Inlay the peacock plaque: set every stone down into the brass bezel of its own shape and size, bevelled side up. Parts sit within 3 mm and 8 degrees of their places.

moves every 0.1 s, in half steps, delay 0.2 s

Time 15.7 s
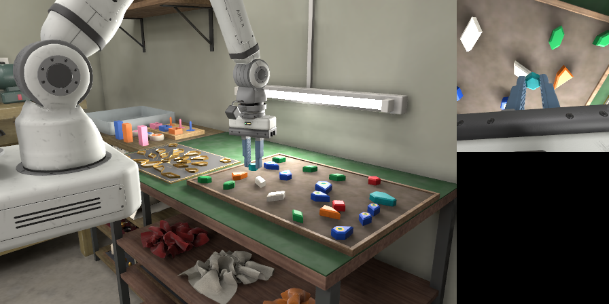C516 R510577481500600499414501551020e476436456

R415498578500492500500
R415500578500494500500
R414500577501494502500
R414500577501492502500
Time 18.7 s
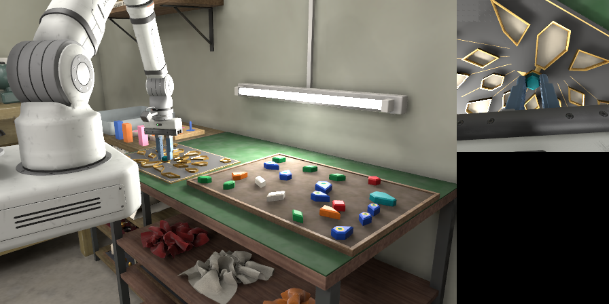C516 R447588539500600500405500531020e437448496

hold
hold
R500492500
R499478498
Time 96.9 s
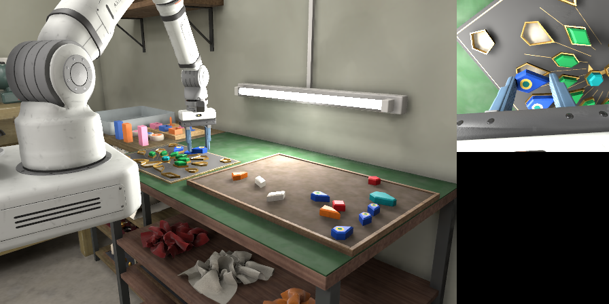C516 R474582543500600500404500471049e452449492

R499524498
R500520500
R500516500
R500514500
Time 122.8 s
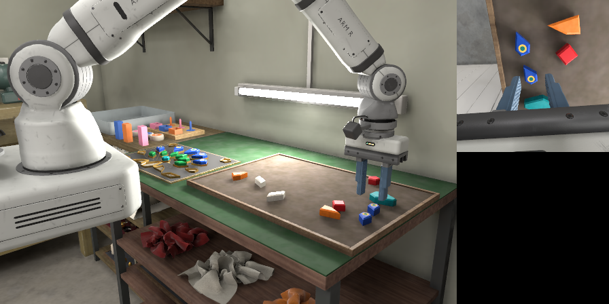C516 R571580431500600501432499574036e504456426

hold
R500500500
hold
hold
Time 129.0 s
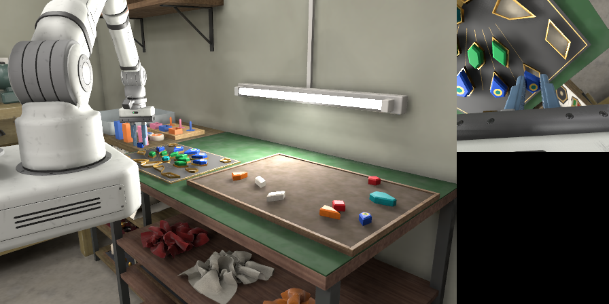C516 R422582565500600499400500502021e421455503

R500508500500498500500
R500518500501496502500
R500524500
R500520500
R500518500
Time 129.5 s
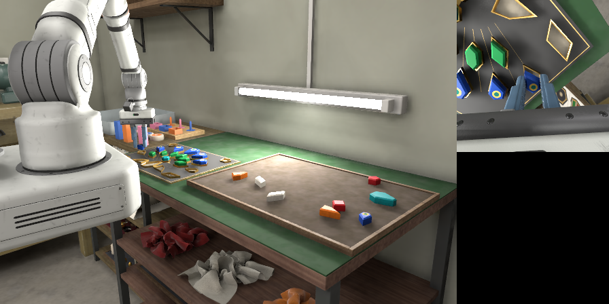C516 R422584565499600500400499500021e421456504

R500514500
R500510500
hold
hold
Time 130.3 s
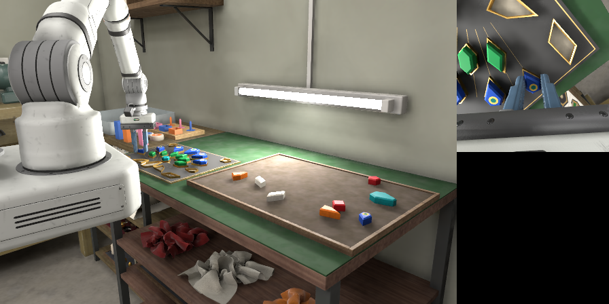C516 R422588565500600500400500500028e422458505

R500492500
R500480500
R509466492
R523454477
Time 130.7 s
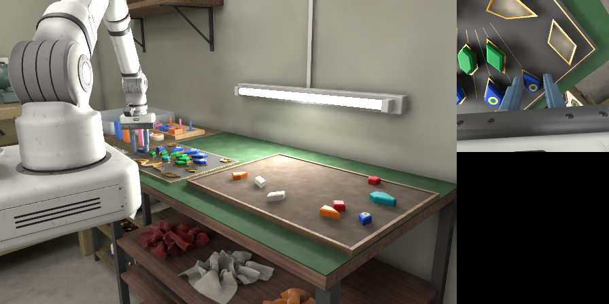C516 R422587565499600500400499500031e421458505

R544452458
R563462437
R576478423500500500505
R581490417
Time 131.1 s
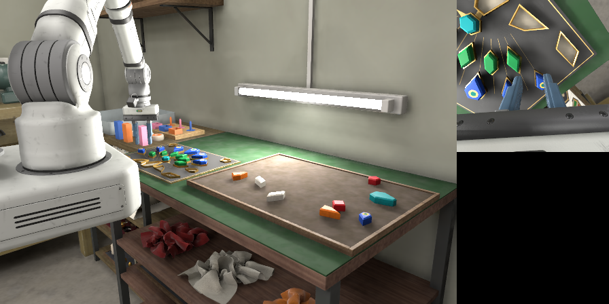C516 R428579559499600500400499500031e424451500

R583496416499502498500
R583500416
R583500416
R583500416
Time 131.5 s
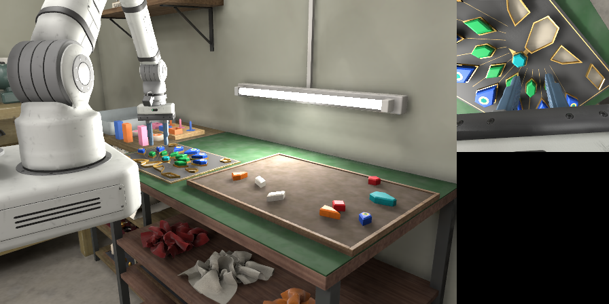C516 R444577543500600500400500501036e433442492

R584498415
R584500415
R583500416
R583500416
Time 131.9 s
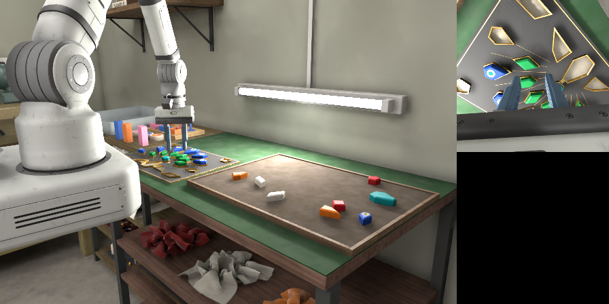C516 R460577526499600500400499501036e443438484

R583500416500502500500
R583500416
R583500416
R583500416
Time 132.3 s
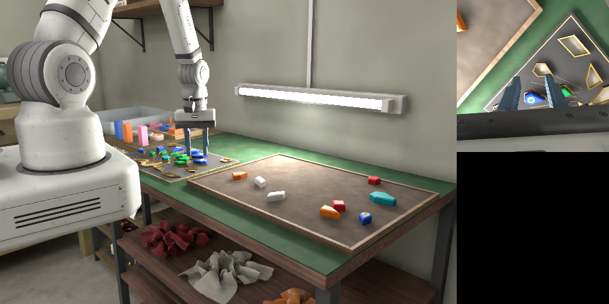C516 R477577509499600500400499502036e454435476

R583500416
R583500413499502498500
R583500413
R582498414
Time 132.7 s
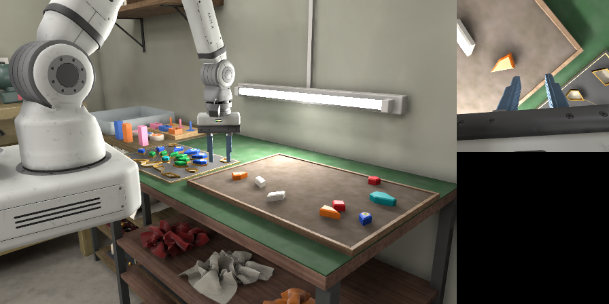C516 R493577492499600501400499502036e465434466

R583498416
R583500416
R584500415
R583500416
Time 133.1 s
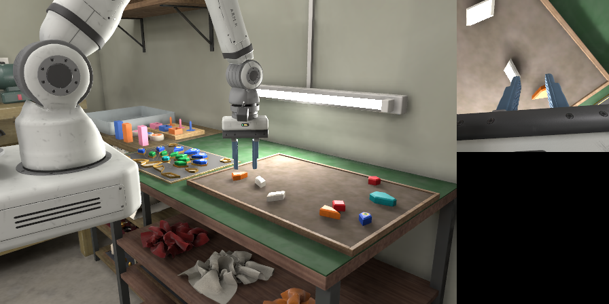C516 R509577475499600501400499503036e475434455

R583498416499502498500
R583500416
R582500414
R582500414
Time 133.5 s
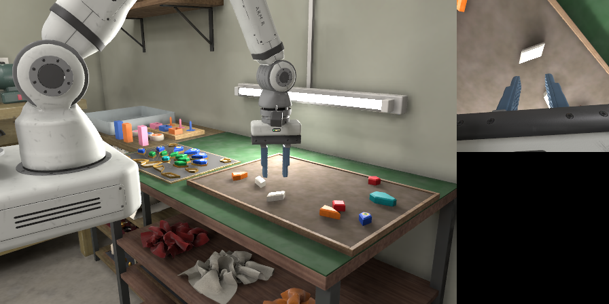C516 R526577458499600501400499503036e483436444

R582498414
R583500416
R583500416
R580502415
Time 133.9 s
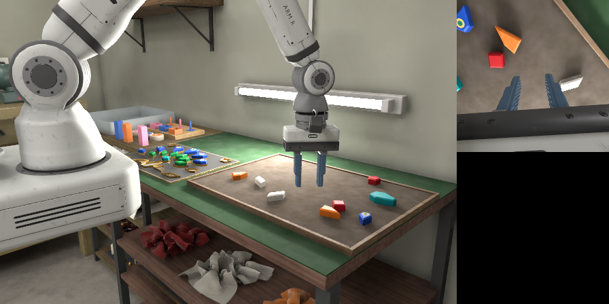C516 R542577441499600501400499504036e491440434

R575502421499502498500
R567506432
R550512449
R532518468
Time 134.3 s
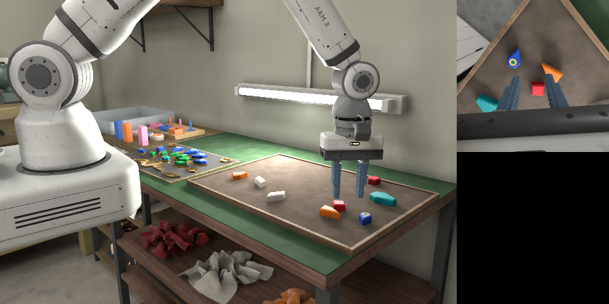C516 R558578425500600501400500504036e498447424

R514516485
hold
hold
hold
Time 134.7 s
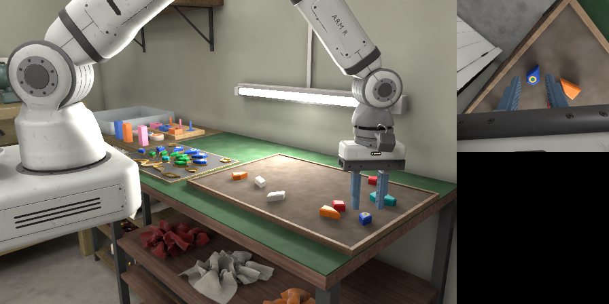C516 R564581419500600500400500504036e502452420

hold
R500514500
R500528500
R499534498499502503500
R500526500
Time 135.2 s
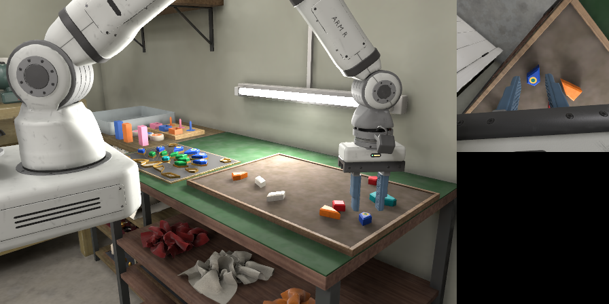C516 R564582419500600500400500504036e502453420

R500512500500500500500
hold
hold
R500500500500500500475
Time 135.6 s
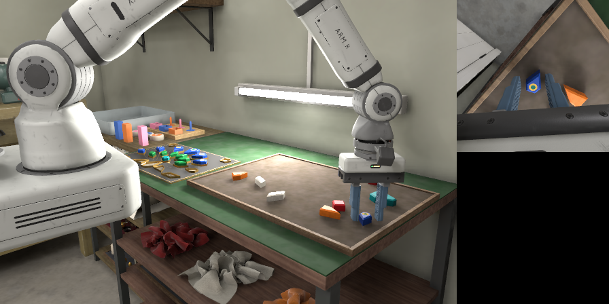C516 R564587419499600500400499505036e505456420

hold
hold
hold
hold
hold
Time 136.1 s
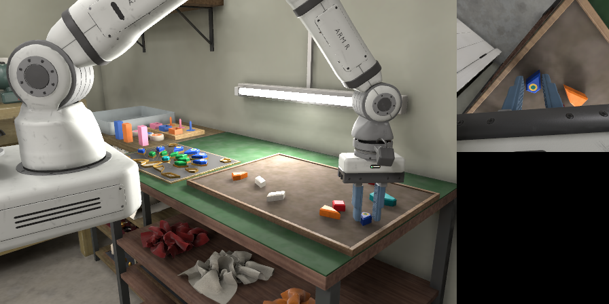C516 R564587419499600500400499505022e505456420

R500498500
R500486500
R497474502500502500500
R481462515500510500500
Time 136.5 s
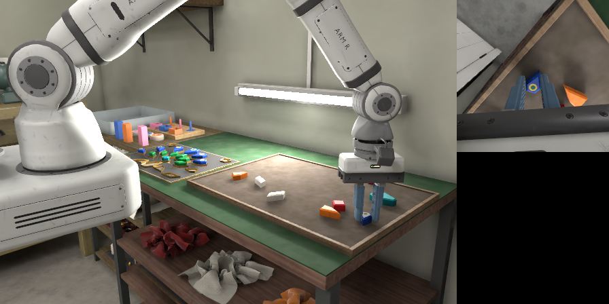C516 R564586419499600500400499505021e505456420

R463458535500518500500
R442464557500528500500
R426476573500534500500
R418488581500538500500
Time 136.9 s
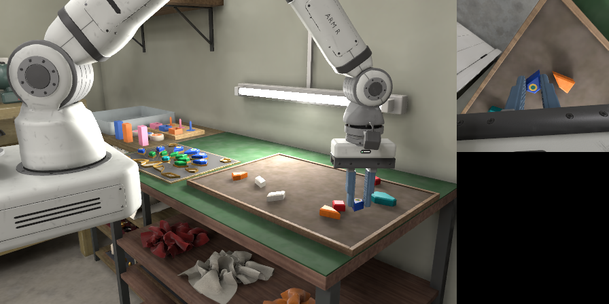C516 R559579424500600500401500513021e501450421

R416496583500538500500
R418500581501538502500
R418500581501538502500
R416500583501540502500
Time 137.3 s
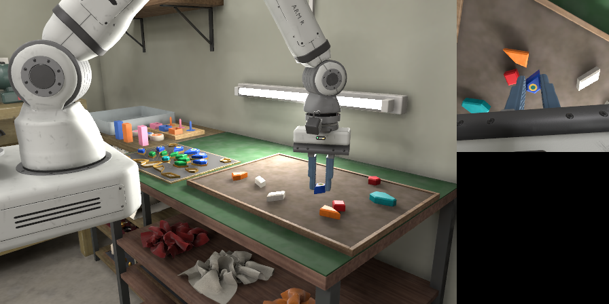C516 R543577440500600499408500538021e493442430

R416500583502540499500
R416500583502538499500
R416498583501538502500
R416500583501538502500
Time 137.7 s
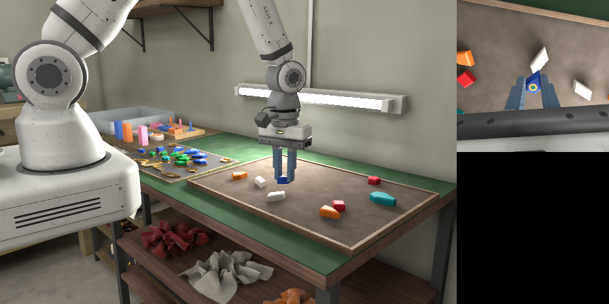C516 R526577456501600500421501562021e485437441

R416500583501538502500
R416500583501538502500
R416498583501540502500
R416500583500540500500
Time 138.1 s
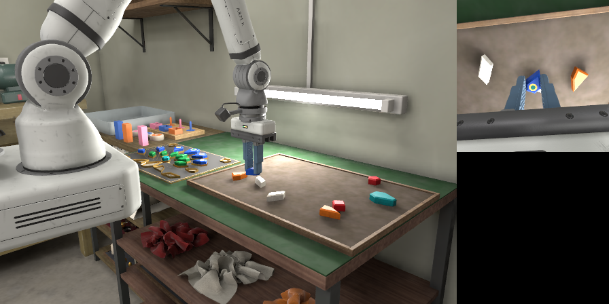C516 R510577472500600500440500580021e477434451

R416500583500538500500
R416500583501538502500
R416500583503540501500
R416502583503540501500
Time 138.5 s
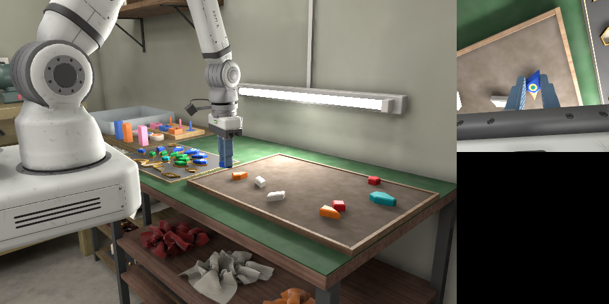C516 R493577489500600499463501593021e467433462

R416504583501538502500
R426510573501538502500
R441514558501538502500
R461520539501532502500
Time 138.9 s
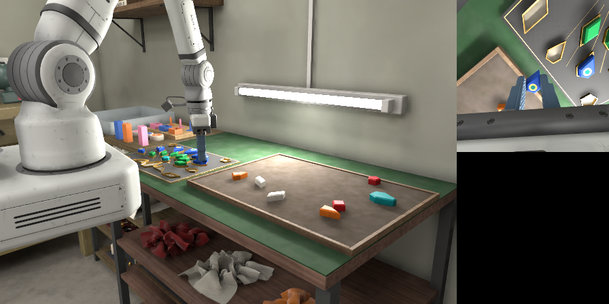C516 R476578505500600500489500599021e457434472

R479522522500522500500
R492516510500512500500
hold
hold
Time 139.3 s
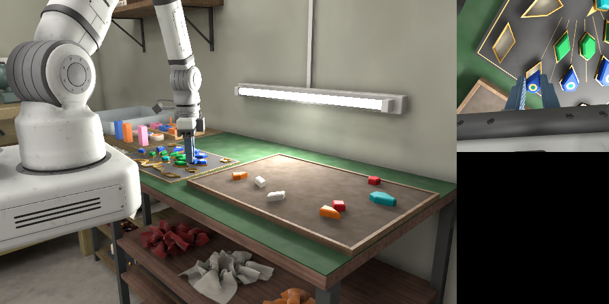C516 R469582512500600500509500600021e452437480

hold
hold
R502508499
R502518499
R500522500
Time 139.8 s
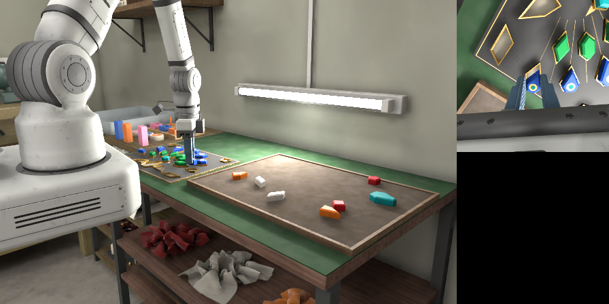C516 R469582512500600500510500600021e452438480

R500520500
R500518500
R500516500
hold
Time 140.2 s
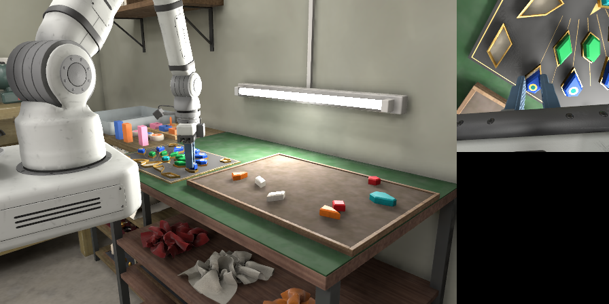C516 R469586512500600500510500600021e454440483

R500504500
hold
hold
R500502500500500500510
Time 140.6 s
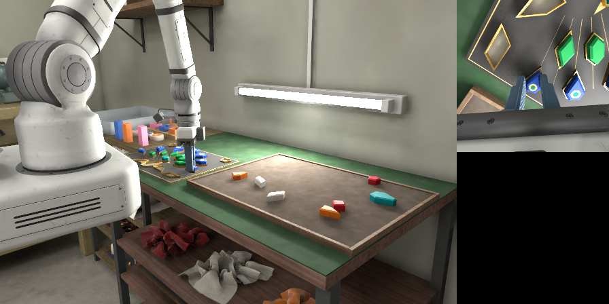C516 R469588512500600500510500600021e454442484

hold
hold
hold
R500492500
R500480500
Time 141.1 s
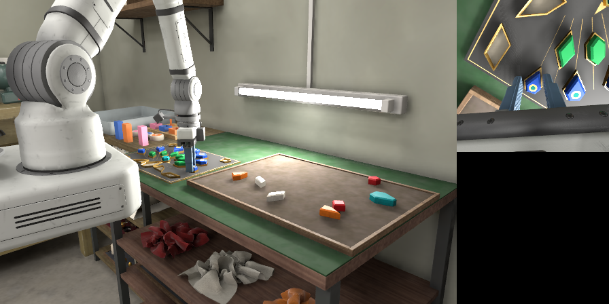C516 R469588512500600500510500600031e455442484

R510464493500502500500
R526454482500504500500
R552454469500508500500
R576464455500510500500
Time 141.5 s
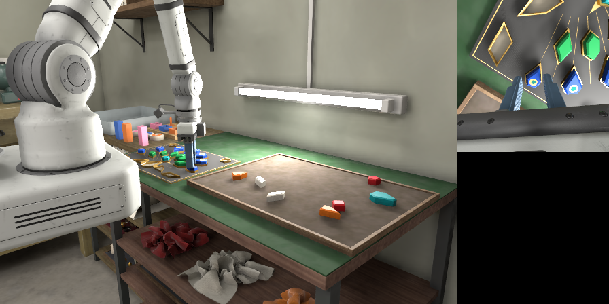C516 R471583511500600500510500599031e454439482

R593476445500512500520
R600488440500512500500
R600496440500512500500
R600500440499512498500
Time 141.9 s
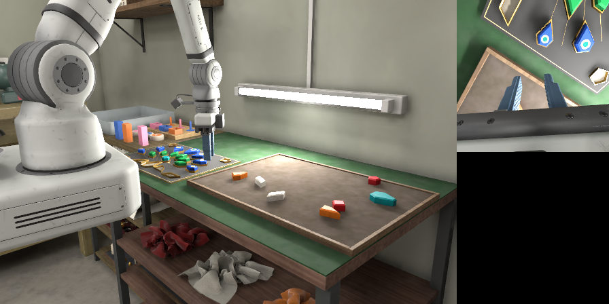C516 R486577502499600500517500598038e460434472

R601500439499512498500
R601500439499512498500
R600500440500512500500
R599500439500512500500
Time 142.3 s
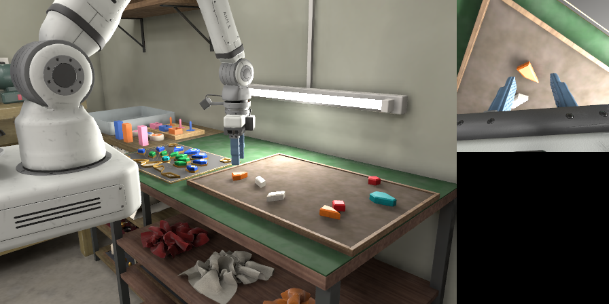C516 R506577490500600500526500597051e471436463

R599500439499512498500
R600500440499514498500
R600500440499512498500
R600500440500512500500
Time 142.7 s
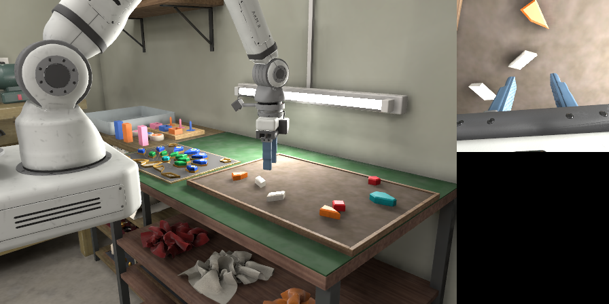C516 R526577478500600500534500594051e481439455

R600498440500512500500
R600498440499512498500
R600500440499512498500
R597500440499512498500
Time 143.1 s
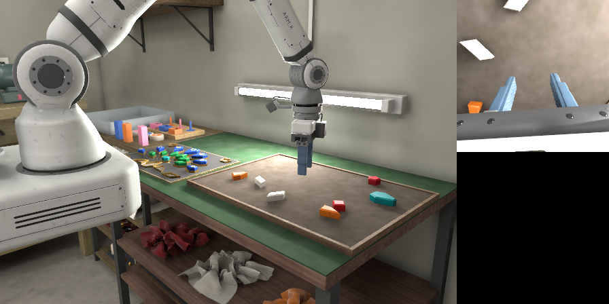C516 R546577466499600501542500591051e491445447

R597500440500514500500
R598500442500512500500
R593504445500512500500
R581508451499512498500
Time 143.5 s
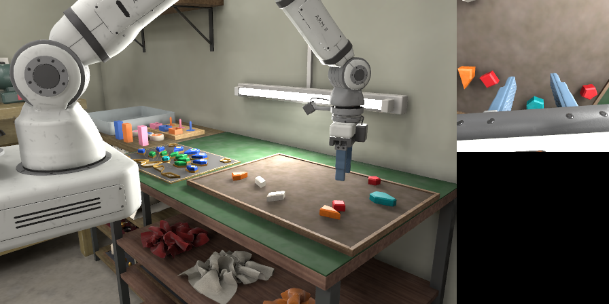C516 R565577454499600500550500587051e500452440

R560514463499512498500
R536518478499508498500
R516516489
R505508497501502497500
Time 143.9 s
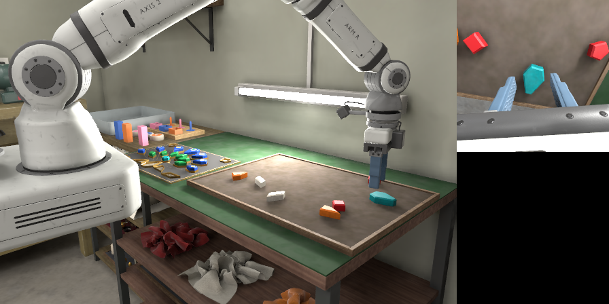C516 R580579446499600500556500583051e507463434

hold
hold
R499514503
R499528503499502503500
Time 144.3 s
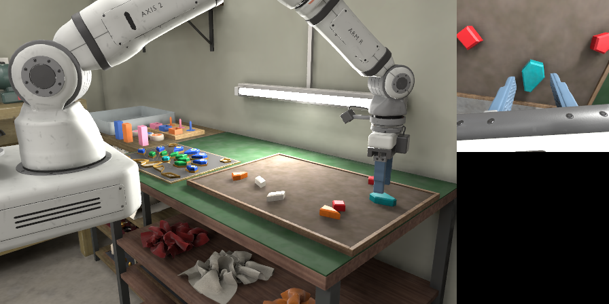C516 R582581445500600500558500582051e509465434

R498534501
R500526500500500500500
hold
R500504500
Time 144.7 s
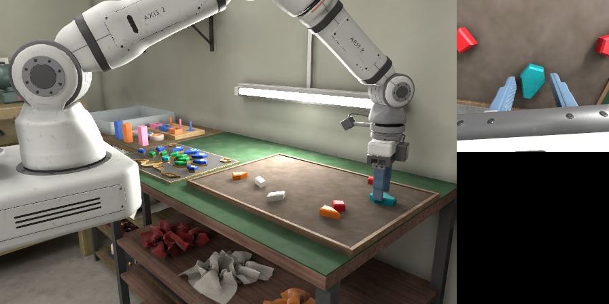C516 R581586445499600500558501581051e510468434

hold
R500500500500500500475
hold
hold
